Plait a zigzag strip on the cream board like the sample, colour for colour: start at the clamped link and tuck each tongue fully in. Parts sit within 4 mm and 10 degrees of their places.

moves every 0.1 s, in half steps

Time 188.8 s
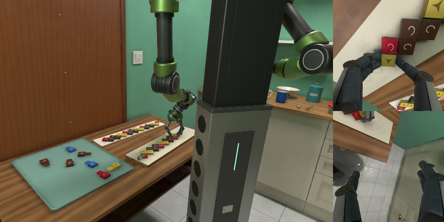C518 R585583530483583553526452584126t500425646i512574647m488574647e635512438 L519636549500600502401500487031t500524645i512476646m488476647e502546479

Lt500503500i500496500m500497500
Li500497500
Lt500502500m500498500
Lt500502500i500498500
L500492498
L500478498i500499500
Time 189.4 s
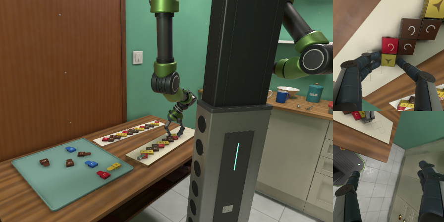C518 R585584530483583553526452584126t500425646i512574647m488574647e635512438 L519636549500600502401500487037t500527645i512473646m488474647e502546479

L485466495500492500500t500501500i500501500m500499500
L459458488500478500500i500501500
L423460476500458500500i500500501
L389468459500438500500
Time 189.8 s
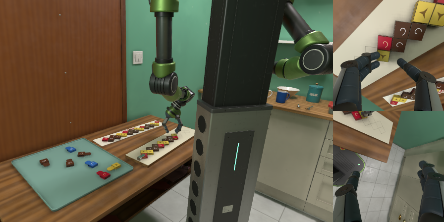C518 R585584530483583553526452584126t500425646i512574647m488574647e635512438 L514630547500600502403500477038t500528645i512473646m488473647e500546475

L370476445500426500500t500501500i500499500
L360486432500420500500
L365492421498420500500
L374498412498420500500
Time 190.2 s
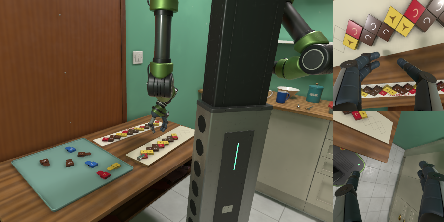C518 R585583530483583553526452584126t500425646i512574647m488574647e635512438 L492627537500600502421501438039t500529645i512472646m488473647e498546465

L386500409498422500500
L396500406498424500500
L406500405500428500500
L414500402500430500500
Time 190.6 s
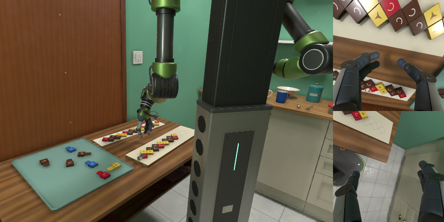C518 R585583530483583553526452584126t500425646i512574647m488574647e635512438 L474627522501600501455501411039t500529645i512472646m488473647e502545458

L423500401498434502500
L432500402498434502500
L440500404498436500500
L446500405498436500500
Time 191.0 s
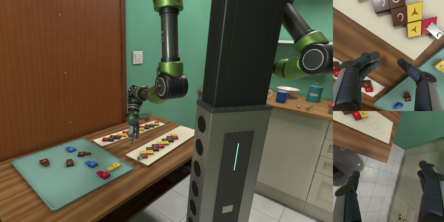C518 R585583530483583553526452584126t500425646i512574647m488574647e635512438 L462627506501600501491501400039t500529645i512472646m488473647e509544455

L452500404498438500500
L460502404498438500500
L464502405498438502500
L470502405498438502500
